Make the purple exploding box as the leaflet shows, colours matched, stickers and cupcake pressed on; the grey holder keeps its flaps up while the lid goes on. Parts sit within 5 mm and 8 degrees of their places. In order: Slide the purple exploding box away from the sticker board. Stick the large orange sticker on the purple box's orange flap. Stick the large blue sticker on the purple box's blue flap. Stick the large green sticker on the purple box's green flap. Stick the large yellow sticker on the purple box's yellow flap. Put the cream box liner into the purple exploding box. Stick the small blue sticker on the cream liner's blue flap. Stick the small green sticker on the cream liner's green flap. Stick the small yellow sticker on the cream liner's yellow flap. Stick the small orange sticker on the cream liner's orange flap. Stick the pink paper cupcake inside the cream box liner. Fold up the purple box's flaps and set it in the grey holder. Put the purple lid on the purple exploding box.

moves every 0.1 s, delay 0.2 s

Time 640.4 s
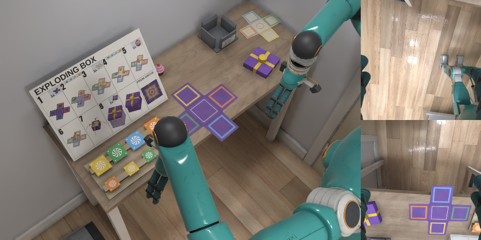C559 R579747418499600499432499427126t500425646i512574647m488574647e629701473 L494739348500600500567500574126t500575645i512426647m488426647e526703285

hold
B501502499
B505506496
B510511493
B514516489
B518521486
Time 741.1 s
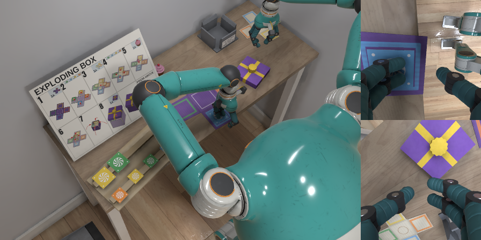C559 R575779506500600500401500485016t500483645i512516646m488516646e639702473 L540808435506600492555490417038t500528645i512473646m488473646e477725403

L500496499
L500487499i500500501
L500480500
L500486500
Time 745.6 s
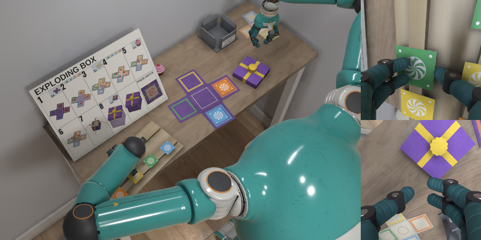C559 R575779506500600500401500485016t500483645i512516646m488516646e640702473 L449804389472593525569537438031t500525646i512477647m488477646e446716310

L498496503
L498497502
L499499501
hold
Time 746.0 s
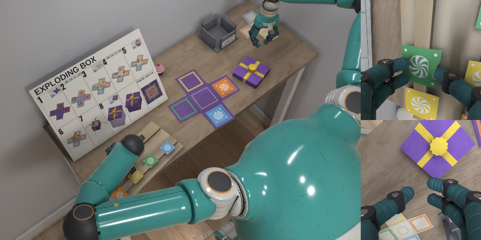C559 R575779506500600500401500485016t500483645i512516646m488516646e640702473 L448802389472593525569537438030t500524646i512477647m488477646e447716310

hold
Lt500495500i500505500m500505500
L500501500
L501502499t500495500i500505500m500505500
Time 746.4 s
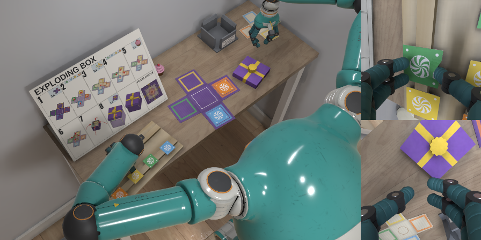C559 R575779506500600500401500485016t500483645i512516646m488516646e640702473 L448802390472593525569537438029t500524646i512477647m488477646e447716310

L501502499t500495500i500505500m500505500
Lt500495500i500505500m500505500
L501501499t500495500i500505500m500505500
L501502499t500495500i500505500m500505500
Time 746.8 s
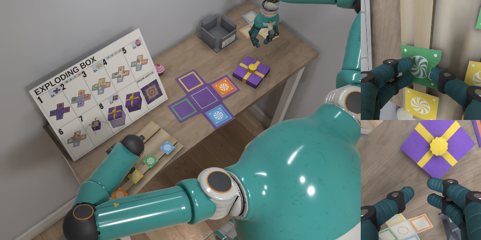C559 R575779506500600500401500485016t500483645i512516646m488516646e640702473 L448802389472593525569538438017t500517646i512484647m488484647e446716310

L501502499t500495500i500505500m500505500
L501501499t500495500i500505500m500505500
L502500498t500495500i500505500m500505500
L502499498t500495500i500505500m500505500
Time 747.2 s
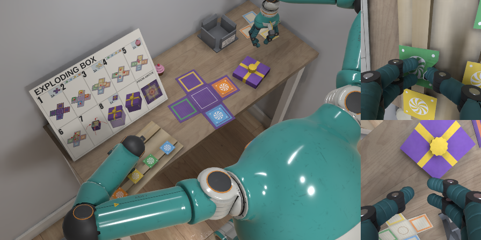C559 R575779506500600500401500485016t500483645i512516646m488516646e640702473 L448803389472593525569537438005t500512646i512489647m488489647e446716310

Lt500498499i500501499m500501499
L501498499t500495497i500503498m500503498
L500497500t500492496i500506497m500506497
L500497500t500490495i500507497m500507497
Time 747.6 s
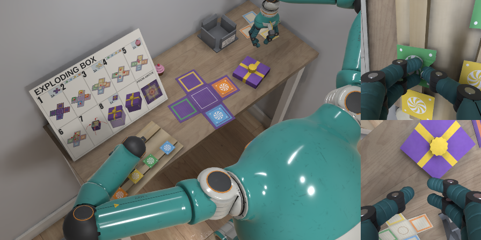C559 R575779506500600500401500485016t500483645i512516646m488516646e640702473 L449803388472593525569537438000t500509646i512493647m488493647e447716309

L500497500t500491496
L500497500
L500497500
L500498500
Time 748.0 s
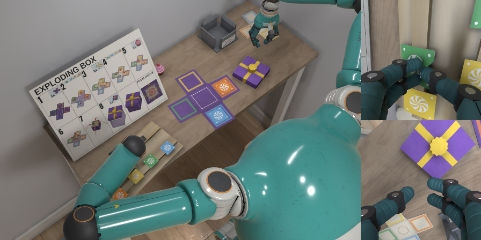C559 R575779506500600500401500485016t500483645i512516646m488516646e640702473 L449801388472593525569538438000t500507645i512493646m488493646e447716309

L500497500
L500497500
L500497500
hold
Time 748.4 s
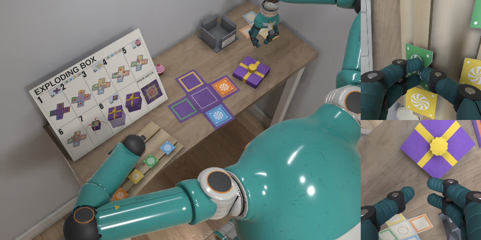C559 R575779506500600500401500485016t500483645i512516646m488516646e640702473 L449800388472593525569537438000t500507645i512493646m488493646e447715308

hold
hold
L501498500
L501495500
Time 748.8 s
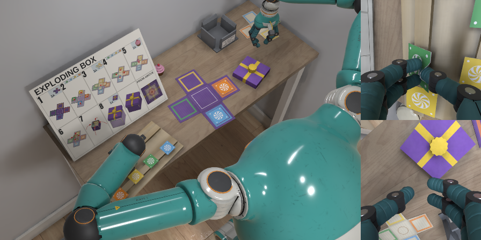C559 R575779506500600500401500485016t500483645i512516646m488516646e640702473 L449800388472593525569538438000t500507645i512493646m488493646e447715308

L500492500
L500490499
L500487499
L500484500
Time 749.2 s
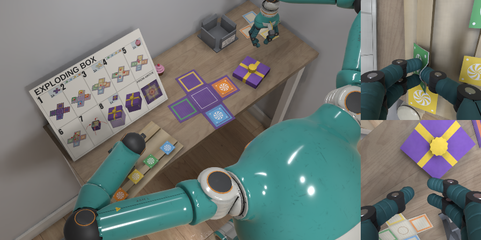C559 R575779506500600500401500485016t500483645i512516646m488516646e640702473 L449797388472593525569538438000t500507645i512493646m488493646e448715307

L500482500
L502483502500501500500
L514491516500503500500
L526500531500504501500e486495543
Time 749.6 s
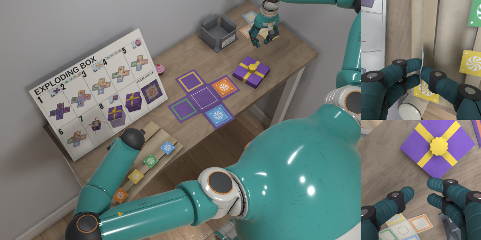C559 R575779506500600500401500485016t500483645i512516646m488516646e640702473 L449790388472593525569538438000t500507645i512493646m488493646e449714304

L532504539501505501500
L533502540501505501500
L533503539501504501500
L533502540501505501500
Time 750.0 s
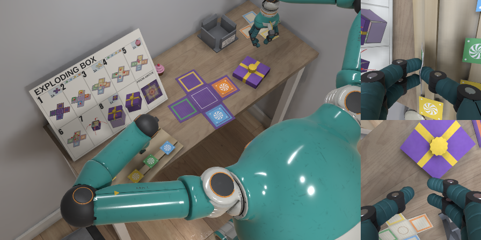C559 R575779507500600500401500485016t500483645i512516646m488516646e639702473 L461789402473592528564539434000t500507645i512493646m488493646e445712319

L534502539501505500500e505498559
L534502539501505500500e509497556
L534501540501505501500
L534500540501505501500
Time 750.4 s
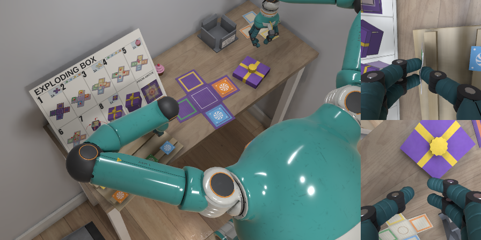C559 R575779506500600500401500485016t500483645i512516646m488516646e639702473 L475790420474592530559540430000t500507645i512493646m488493646e444711346

L534499540501505500500
L533501538501505500500
L530505534501504500500e520503538
L525510528501503500500
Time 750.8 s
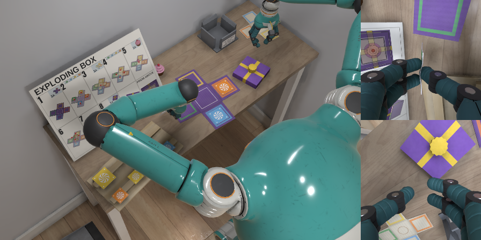C559 R575779506500600500401500485016t500483645i512516646m488516646e640702473 L490791438476591533554541426000t500507645i512493646m488493646e450712369

L519514522501503501500
L514516516501502500500t500494498
L507510509t500496498i500505498m500504498
L502503503
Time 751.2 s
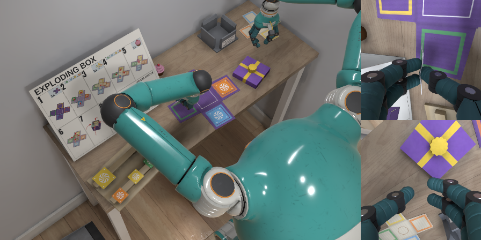C559 R575779506500600500401500485016t500483645i512516646m488516646e639702473 L501796449476591534550542424000t500507645i512493646m488493646e459715385

hold
hold
L499504499500501500500t500496499i500504499m500503499
L499507499t500499500i500501500m500501500
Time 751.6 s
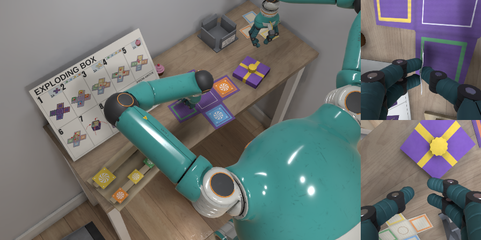C559 R575779506500600500401500485016t500483645i512516646m488516646e639702473 L502797451477591535550542424000t500507645i512493646m488494646e460717387

L499507500t500501500i500499500m500499500
L500505501t500502500i500498500m500498500
L500503500t500503500i500496500m500496500
L500502500t500505500i500495500m500495500
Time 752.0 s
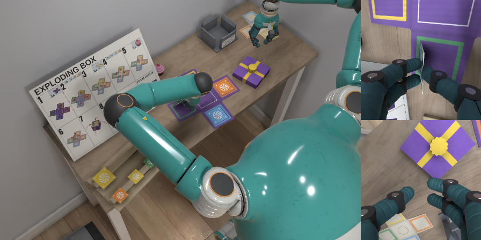C559 R575779506500600500401500485016t500483645i512516646m488516646e640702473 L501800451477591535549542424000t500508645i512493646m488493646e460719387

Lt500512500i500490500m500490500
L499500501t500512499
Lt500511500m500494501
Lt500507500i500497500m500497501
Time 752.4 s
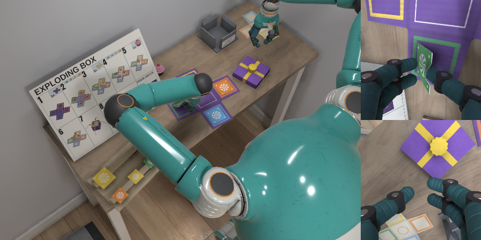C559 R575779506500600500401500485016t500483645i512516646m488516646e640702473 L501801451477591535549542424014t500517645i512486646m488486646e460719387

L500500500498500499500
L500502500495500497500t500501500m500499500
L501504499491500494500t500499500
L501505498487501492500t500498500
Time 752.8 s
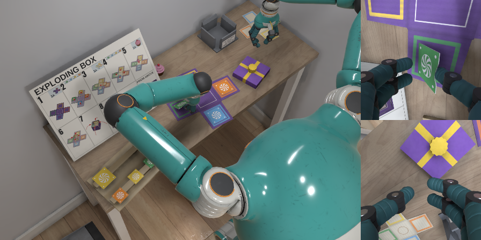C559 R575779506500600500401500485016t500483645i512516646m488516646e640702473 L501801451478592533550540423027t500525645i512482646m488482647e460719387

L501507498486501491500t500497500
L502510498486500491500t500497500
L503511497485500491500t500497501
L503511496486500492500
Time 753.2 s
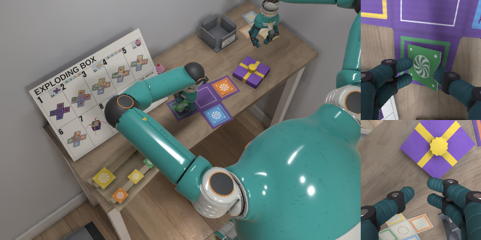C559 R575779506500600500401500485016t500483645i512516646m488516646e640702473 L502804450490598516553518417025t500523645i512481646m488481647e460721388

L502507497492500495500t500498500
hold
Lt500499500
L499500500500500500500
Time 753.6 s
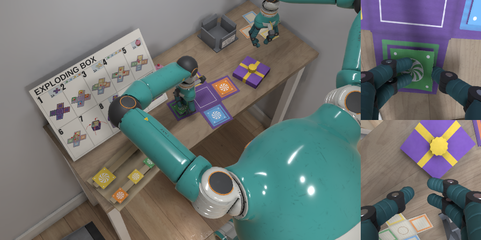C559 R575779506500600500401500485016t500483645i512516646m488516646e640702473 L503807448500600500554500416022t500520646i512481646m488481647e461726390

hold
hold
hold
L499500502500504500500e501498501
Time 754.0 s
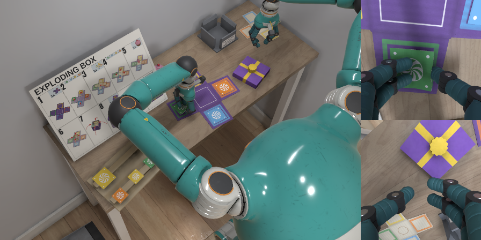C559 R575779506500600500401500485016t500483645i512516646m488516646e639702473 L503807448500600500554500416021t500520646i512481646m488481647e461726390

L498500503500507500500e502498502
L499500502
hold
hold
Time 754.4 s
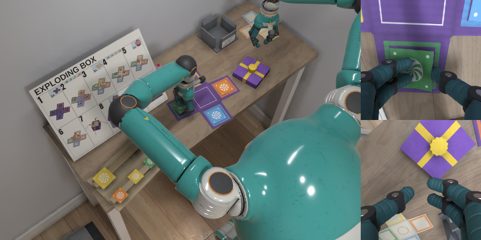C559 R575779506500600500401500485016t500483645i512516646m488516646e640702473 L502807449500600500548500412021t500520646i512481646m488481647e462726391

L500502500498501499500
L500504501496501498500
L500505501496501498500t500501499
L500505500497501498500
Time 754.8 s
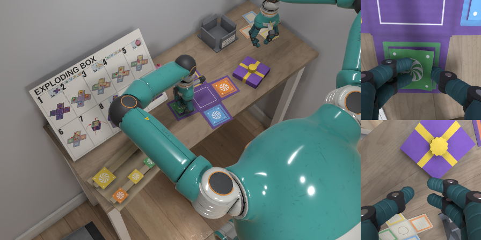C559 R575779506500600500401500485016t500483645i512516646m488516646e640702473 L502808449501600498548498412021t500520646i512481646m488481647e462726391

Li500499501
L500504499498500499500
hold
Li500497501m500498501
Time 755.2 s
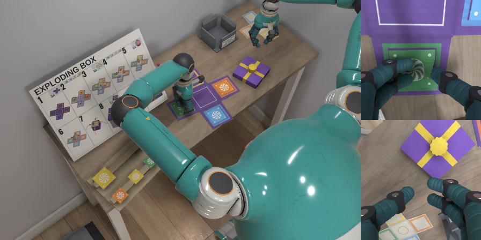C559 R575779506500600500401500485016t500483645i512516646m488516646e639702473 L502808450503600495547494412021t500520645i512483646m488482646e463728392

Lt500501501i500497502
L501504498t500510501i500487502m500488502
L502504497t500511501i500485502m500486502
L502504496t500512500i500484502m500485501
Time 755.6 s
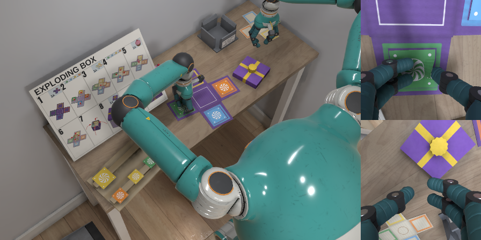C559 R575779506500600500401500485016t500483645i512516646m488516646e639702473 L502808450503600494547493412021t500521645i512483646m488482646e463728392

L501504496t500505500i500485502m500486502
L500505498t500499500i500487502m500488502
L500505499t500497500i500488502
L500503499i500489502
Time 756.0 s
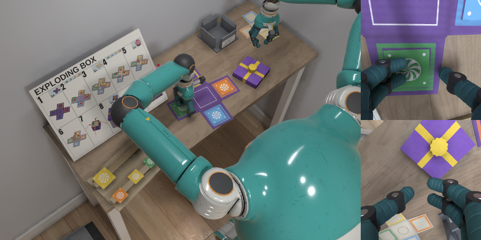C559 R575779506500600500401500485016t500483645i512516646m488516646e639702473 L503808448504600494547493412041t500531646i512474646m488473646e462728392

L499499500
L498498503499499500500
L496498508497498499500i500496501
L497500509497498498500i500500501m500501500
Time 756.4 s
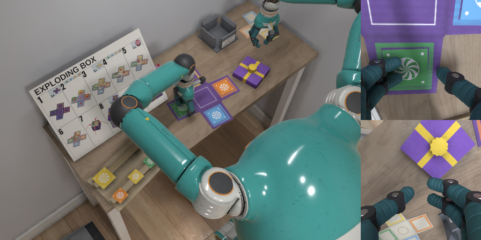C559 R575779506500600500401500485016t500483645i512516646m488516646e640702473 L503808448503600494547493412045t500529646i512466647m488467647e462727391

L498505505i500506500m500506499
L500507500i500507499m500508499
L501507499499500500500i500507499m500507499
L501504498
